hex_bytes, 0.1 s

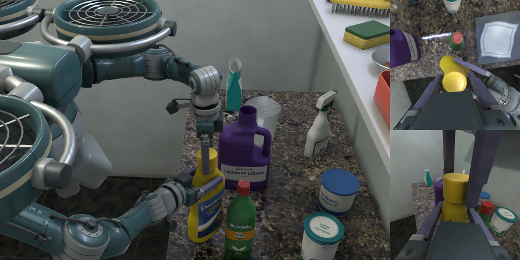R 33 741 829, 58 26 78, 80 0 -60, 58. L 31 686 824, 4 100 -1, -12 -1 -99, 68. Camera 1007, 0 58 81, 100 0 0

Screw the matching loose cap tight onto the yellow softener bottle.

8008008008008008006428028018008177D559627E
